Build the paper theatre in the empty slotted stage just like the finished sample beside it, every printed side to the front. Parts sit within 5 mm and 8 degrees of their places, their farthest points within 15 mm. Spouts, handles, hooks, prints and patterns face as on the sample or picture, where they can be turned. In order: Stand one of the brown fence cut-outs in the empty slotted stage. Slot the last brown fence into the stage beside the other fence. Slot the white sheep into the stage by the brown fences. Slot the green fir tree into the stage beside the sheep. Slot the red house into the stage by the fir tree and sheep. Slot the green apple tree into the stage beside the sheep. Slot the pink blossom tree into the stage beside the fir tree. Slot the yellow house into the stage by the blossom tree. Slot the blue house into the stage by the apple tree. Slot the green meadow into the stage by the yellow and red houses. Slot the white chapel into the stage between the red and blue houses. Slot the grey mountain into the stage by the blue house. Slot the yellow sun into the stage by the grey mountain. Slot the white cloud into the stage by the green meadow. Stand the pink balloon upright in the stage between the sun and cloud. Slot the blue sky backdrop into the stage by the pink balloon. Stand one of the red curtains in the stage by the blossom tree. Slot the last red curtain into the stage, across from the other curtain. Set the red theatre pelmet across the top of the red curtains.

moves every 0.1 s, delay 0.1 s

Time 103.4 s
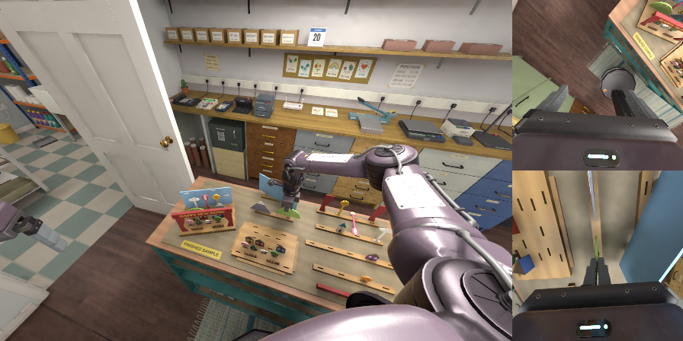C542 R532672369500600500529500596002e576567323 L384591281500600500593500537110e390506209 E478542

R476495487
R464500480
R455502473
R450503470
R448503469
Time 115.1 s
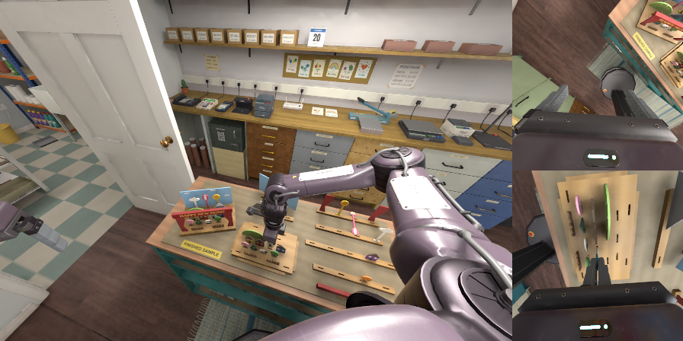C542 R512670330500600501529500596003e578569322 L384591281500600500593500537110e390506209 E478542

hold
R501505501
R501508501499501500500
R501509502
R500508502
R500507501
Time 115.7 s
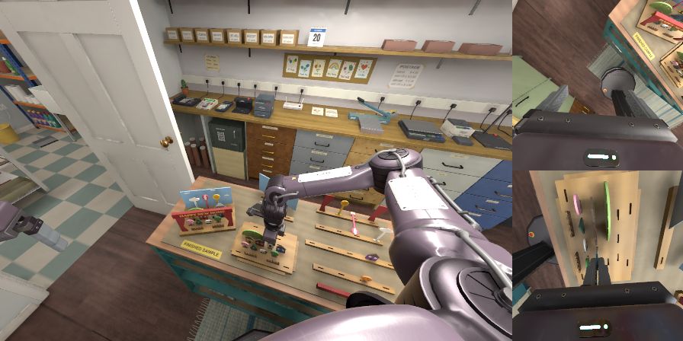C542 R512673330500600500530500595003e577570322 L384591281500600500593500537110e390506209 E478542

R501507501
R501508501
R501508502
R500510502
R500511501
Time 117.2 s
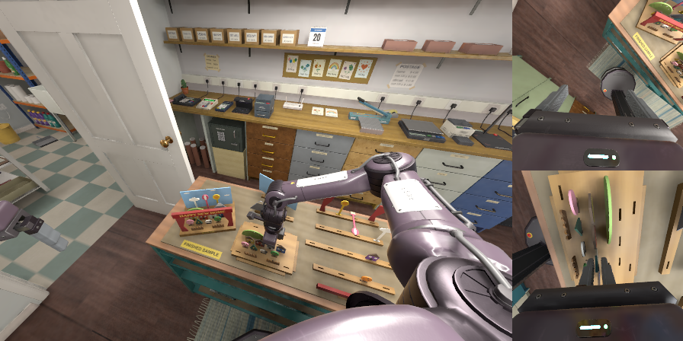C542 R512678329499600500530500595013e577573322 L384591281500600500593500537110e390506209 E478542

R500497500
R500492501
R500483503
R501476505
R499478510e496484504
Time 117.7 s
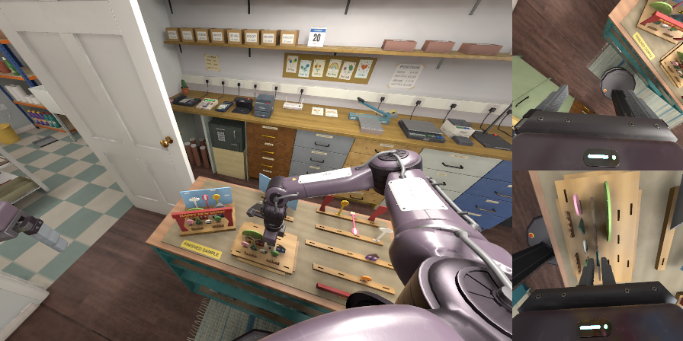C542 R512670330499600500530500595013e579569322 L384591281500600500593500537110e390506209 E478542

R497486517499500500507e492489505
R495494530e487495506
R493501541e480498508
R491502550e473497510
R490502555
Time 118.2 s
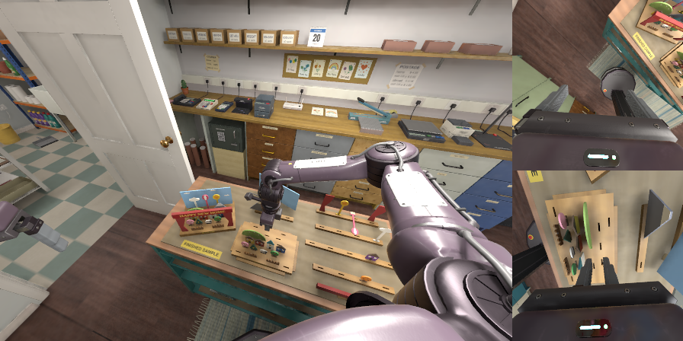C542 R508666348499600499530501595020e571566325 L384591281500600500593500537110e390506210 E478542

R490502557
R491502554
R493502548
R494502539
R496504527501500499500
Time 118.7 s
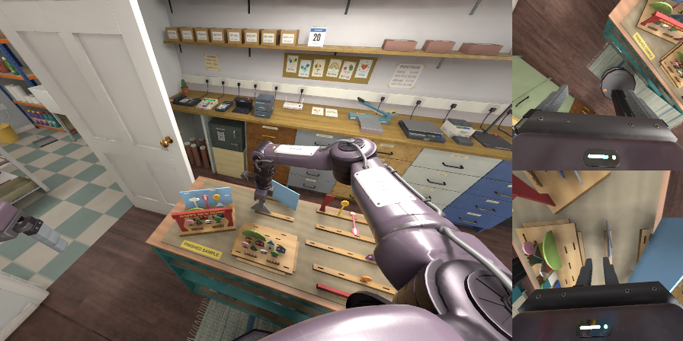C542 R503666374499600499530501596020e552568328 L384591281500600500593500537110e390506209 E478542

R498506517
R501508509
R501507505
R500505503
hold
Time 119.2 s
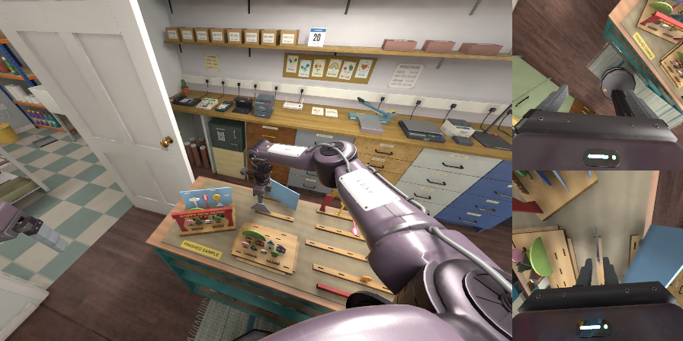C542 R503668378500600500530500596020e546569328 L384591281500600500593500537110e390506209 E478542

hold
hold
R501506502
R501510503
R500515503
R500518502
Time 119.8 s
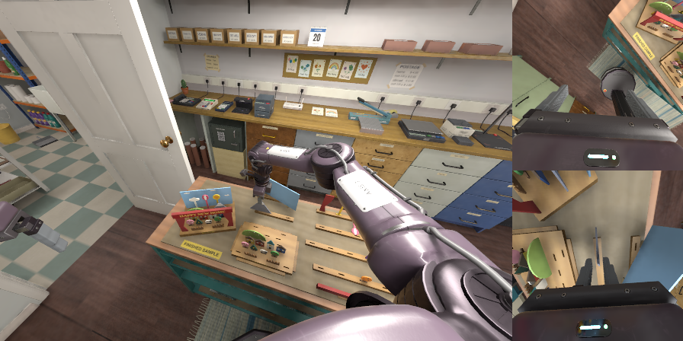C542 R502672379500600500530500596020e544571327 L384591281500600500593500537110e390506209 E478542

R500517502
R500514502
R501509503
hold
R500503502
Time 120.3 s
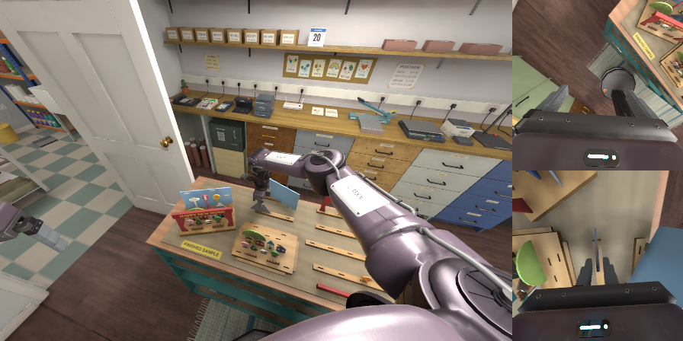C542 R503677379500600500530500596020e542575326 L384591281500600500593500537110e390506209 E478542

R500503502500500500480
R500503502
hold
hold
hold
hold
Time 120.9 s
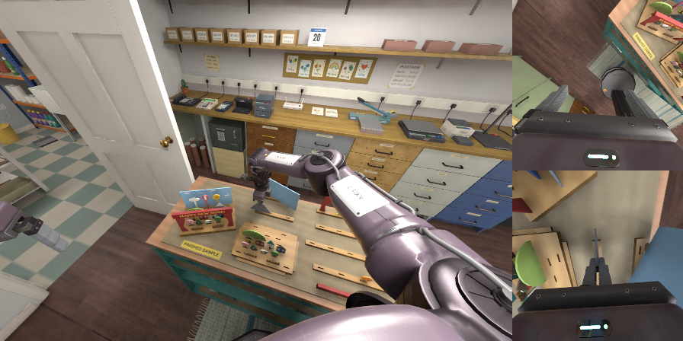C542 R503677379500600500530500596003e542575326 L384591281500600500593500537110e390506209 E478542

hold
hold
R500497502
R500490501
R501482500
R503478497
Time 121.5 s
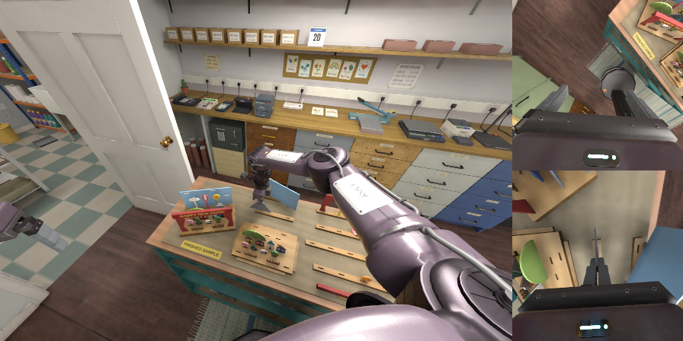C542 R503672378500600501530499595002e545571327 L384591281500600500593500537110e390506209 E478542

R507484488
R511495476
R517501463
R522502453
R525502446
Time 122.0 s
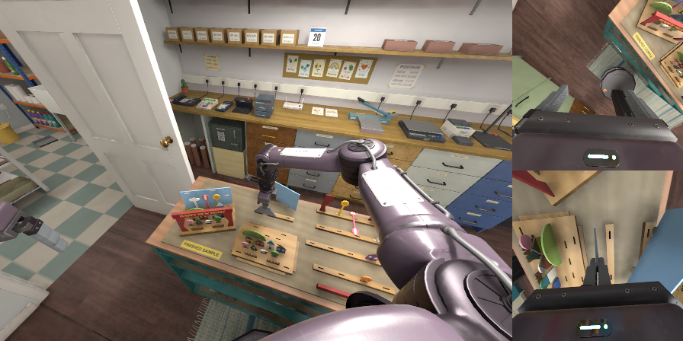C542 R510667362500600501530499595002e567567326 L384591281500600500593500537110e390506209 E478542

R524502444
R522502448
R519502455e527495488
R513504468
R508506482
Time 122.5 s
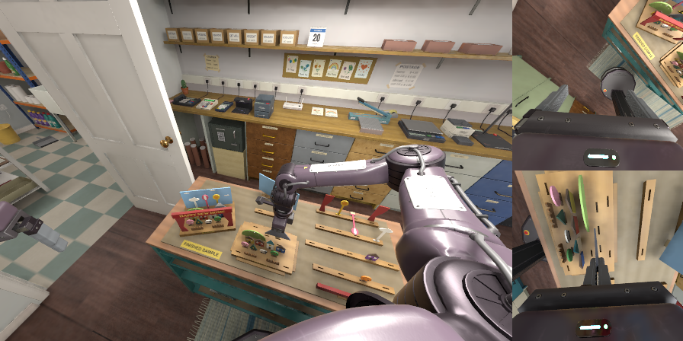C542 R521667336500600501530499595002e585566319 L384591281500600500593500537110e389506210 E478542

R504508492
R502508498
R501506501499500500500
hold
hold
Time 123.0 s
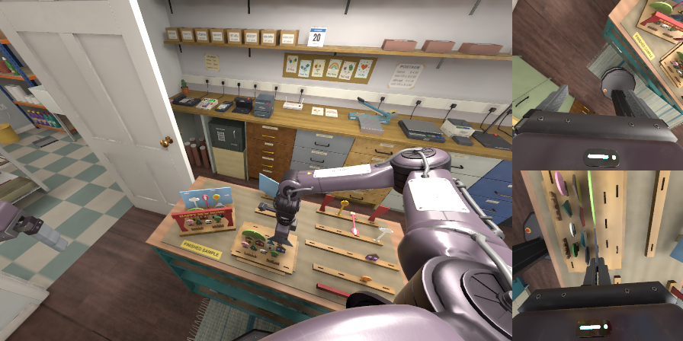C542 R522670333500600500530500595002e586567318 L384591281500600500593500537110e390506209 E478542

R500504501501500500500
R500507502502500500500
R501508502
R501508502
R500508501
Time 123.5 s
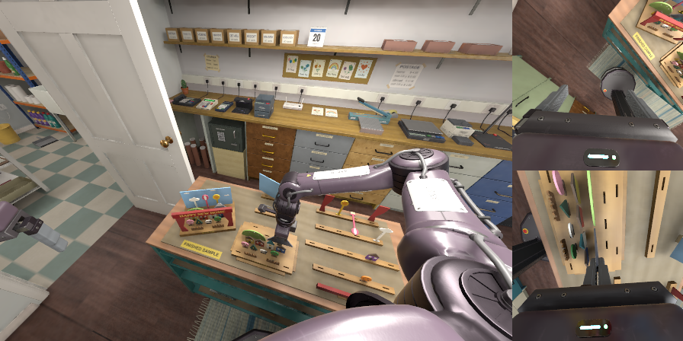C542 R522672333500600502530498595002e586568318 L384591281500600500593500537110e390506210 E478542

R500507501
R501507502
R501508502
R501510502
R500512502
